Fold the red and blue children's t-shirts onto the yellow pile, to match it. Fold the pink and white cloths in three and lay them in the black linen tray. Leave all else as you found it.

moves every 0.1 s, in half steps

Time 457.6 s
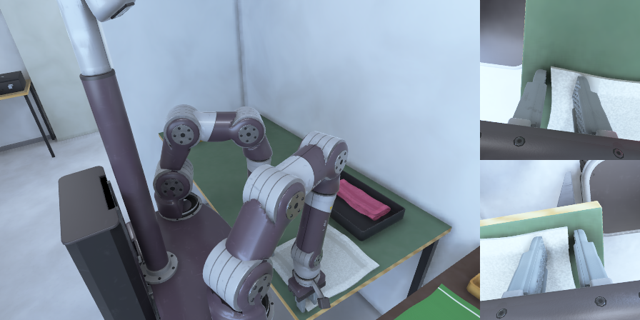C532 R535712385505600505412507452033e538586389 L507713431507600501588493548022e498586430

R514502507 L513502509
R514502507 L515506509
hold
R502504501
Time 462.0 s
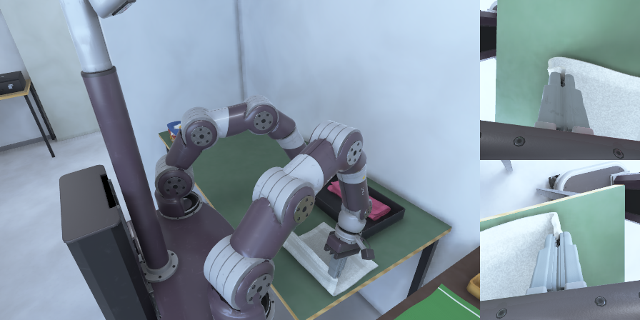C532 R556695397477595481415471456004e543580385 L529693443471595494584529547003e507582438

R518506508499498502500 L522506513
R518508508 L522510513500500500500
R518512508500500500500 L519516512
R518516508 L519518512
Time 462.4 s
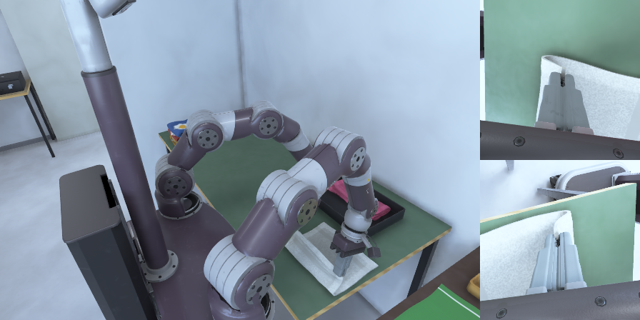C532 R560697399476595480416469455004e546584386 L534696446469595493583530547003e510587440

R516518506 L519520510
R514518507 L517520510500500498500
R514518505501500498500 L515522509
R511520503 L512522507
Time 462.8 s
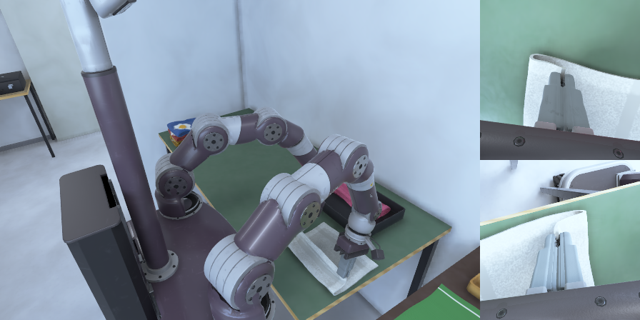C532 R564701401476595481416470455004e548589387 L538701448470595492583530546003e512592441

R509518502 L512522505501500498500
R507516502501500498500 L510520506
R504512501 L505514503
R502508500 L502508501501500498500
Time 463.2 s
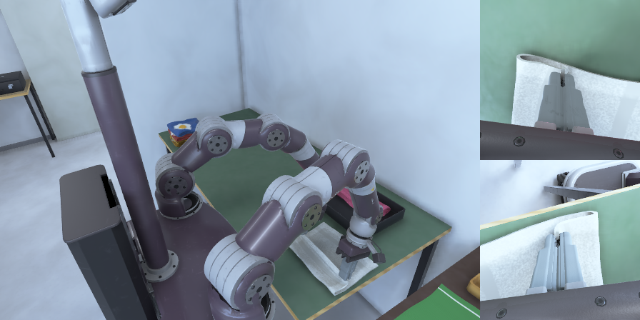C532 R566705401477596482416471455004e549592388 L541705449471595493584529547003e514597442

hold
hold
hold
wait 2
L496500501
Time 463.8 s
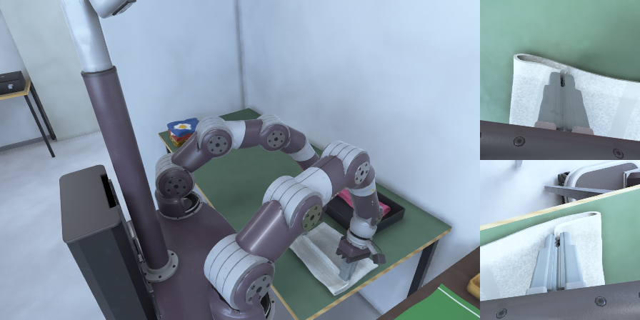C532 R566706401477596482415471455004e549593388 L541706449472596493584528547003e514597442

R498500499
R500502498 L494502500
R500502498 L491502498
R499502496 L491504498500500500500
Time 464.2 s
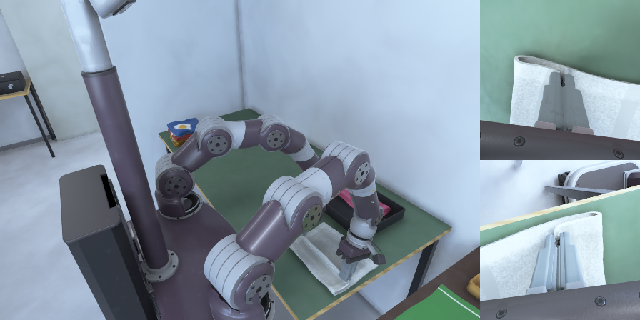C532 R566706401477596482415471455004e549593388 L540706449472596493584528547003e514597442

R499504496 L491504498
L491502498
L494500500
R497500497
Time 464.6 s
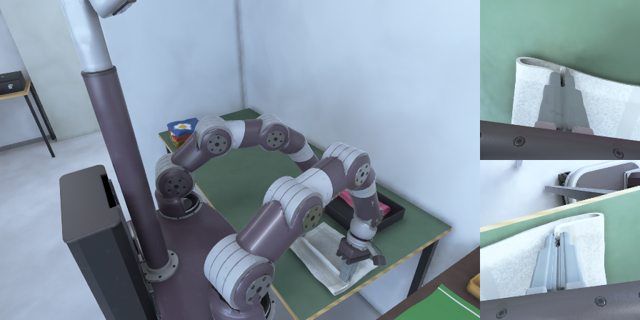C532 R566707401477596482415471455004e550594388 L539707448472596493584528547003e514597442

hold
hold
hold
R502498500500500500529 L498498500500500500530
R506496500501500498500 L503496503501500498500
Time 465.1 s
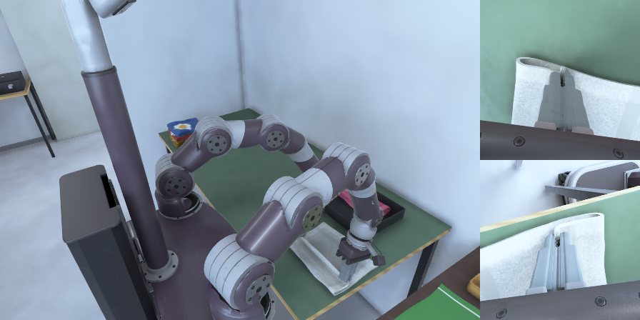C532 R566707401477596483415471455011e550594388 L539707448472596493584528547013e514597442

R512494505504498493500 L510494506502500493500
R517490508506498490500 L515492509503500489500
R521492511508500490500 L519490512503500487500
R524494515508500490500 L524492513503500487500
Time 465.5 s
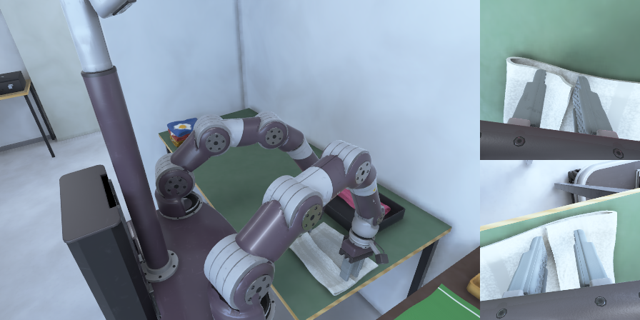C532 R570706403483598487414479453033e549592387 L543706450479598494586521547033e513595442

R525496516506500492500 L526496512503500489500
R527496516506500492500 L526496514504500491500
R526494514506500492500 L524496515502500491500
R524494515506500492500 L522496513502500491500
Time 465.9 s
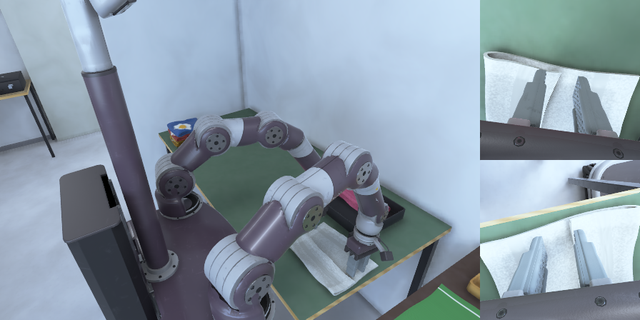C532 R576705407489599491413486452033e550592386 L549705454486599496587514547033e513595443

R524494515 L522494513502500493500
R524492515503500495500 L521492511501500496500
R524490515503500495500 L521490511501500496500
R522490515503500495500 L519490512501500496500
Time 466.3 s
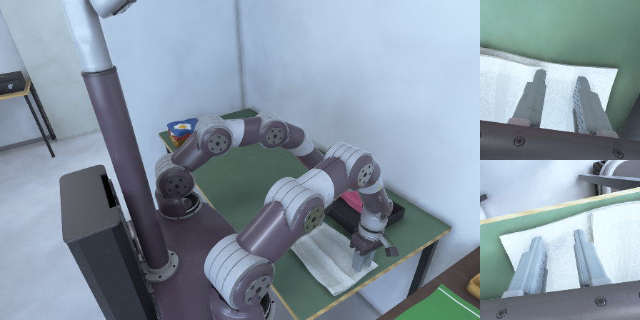C532 R582704410492599494413490452033e551593386 L554704456490599497587510548033e513596444

R519490512 L515490511501500496500
R517490510501500498500 L515490509501500496500
R512494507 L510492506
R505496503501500498500 L505494503501500498500
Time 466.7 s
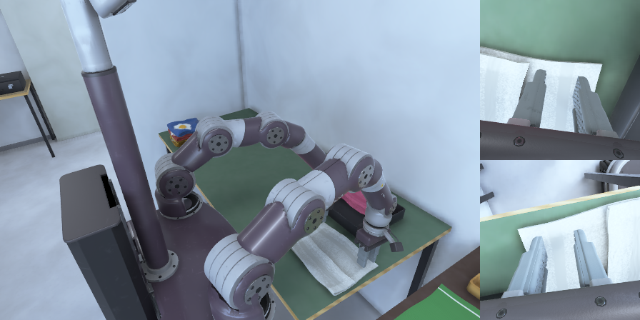C532 R586702413494600495413492452033e551595387 L557702458492600498588508548033e514596445

L502496501
R500496500
hold
hold
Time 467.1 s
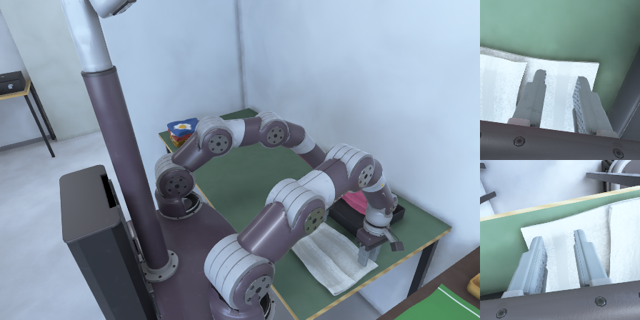C532 R587702413495600495413493452033e551594386 L558702459493600498588507548033e514596445

R500500502 L500498502
R505500503 L505500503
R510500508 L510502506
R517502510 L515504509
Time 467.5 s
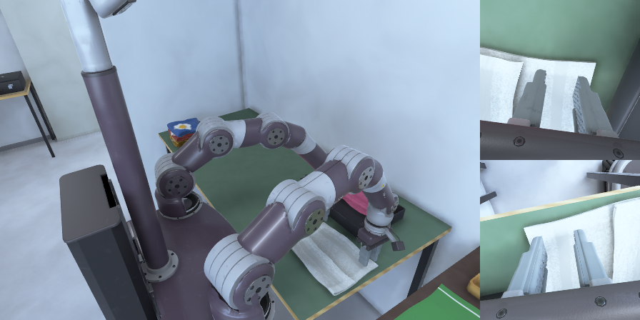C532 R588702414494600495413493452033e552596387 L559703459493600498588507548033e514598445

R519506512502502500500 L519504510500500498500
R517508512 L517508510
R515510511501500498500 L515510511501500498500
R511512510 L512512507501500498500
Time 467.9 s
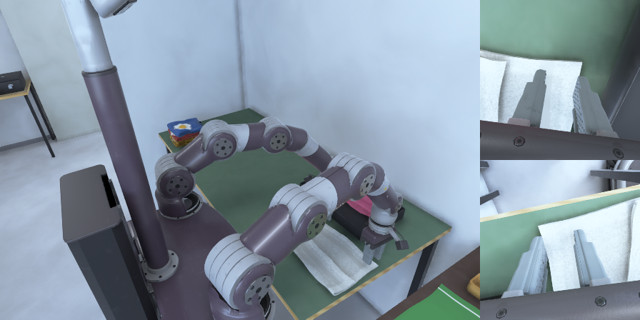C532 R592704416495600496412494453033e553601387 L563705462494600498588506548033e516602447

R506514507 L507516504
R503518503502500500500 L505518505
R502518501 L503520503
R500516502 L500518502
